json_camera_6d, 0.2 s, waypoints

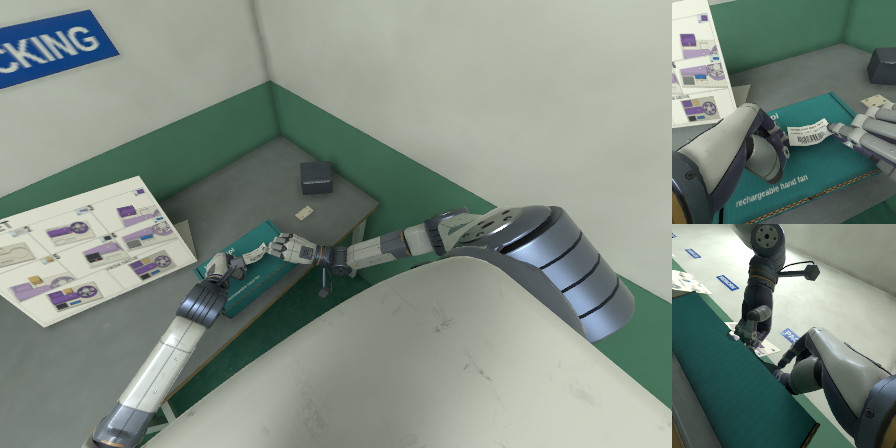R -201 76 698, -91 -13 40, -36 -26 -90, 0, tips 16 37 124, 16 57 125, 7 44 67, -10 42 59, -22 40 54. L -271 123 690, 31 18 93, 69 63 -35, 0, tips 21 -44 80, 17 -50 125, 6 -44 74, -10 -40 66, -22 -39 60. Base. Camera 1517, 0 -56 -83
{"right": {"position": [-0.201, 0.076, 0.698], "rotation": [-0.217, 0.957, -0.191, -0.361, -0.260, -0.896], "gripper": 0.000, "thumb": [0.016, 0.037, 0.124], "index": [0.016, 0.057, 0.125], "middle": [0.007, 0.044, 0.067], "ring": [-0.010, 0.042, 0.059], "little": [-0.022, 0.040, 0.054]}, "left": {"position": [-0.271, 0.123, 0.690], "rotation": [0.655, -0.752, -0.070, 0.690, 0.634, -0.350], "gripper": 0.000, "thumb": [0.021, -0.044, 0.080], "index": [0.017, -0.050, 0.125], "middle": [0.006, -0.044, 0.074], "ring": [-0.010, -0.040, 0.066], "little": [-0.022, -0.039, 0.060]}, "base": [0.000, 0.000, 0.000]}

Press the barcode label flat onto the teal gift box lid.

{"right": {"position": [-0.204, 0.078, 0.699], "rotation": [-0.225, 0.956, -0.187, -0.366, -0.260, -0.894], "gripper": 0.000, "thumb": [0.016, 0.037, 0.124], "index": [0.016, 0.057, 0.125], "middle": [0.007, 0.044, 0.067], "ring": [-0.010, 0.042, 0.058], "little": [-0.021, 0.040, 0.054]}, "left": {"position": [-0.270, 0.129, 0.694], "rotation": [0.659, -0.749, -0.068, 0.684, 0.635, -0.359], "gripper": 0.000, "thumb": [0.021, -0.044, 0.080], "index": [0.017, -0.048, 0.124], "middle": [0.006, -0.044, 0.074], "ring": [-0.010, -0.040, 0.067], "little": [-0.022, -0.039, 0.060]}, "base": [0.000, -0.001, 0.000]}
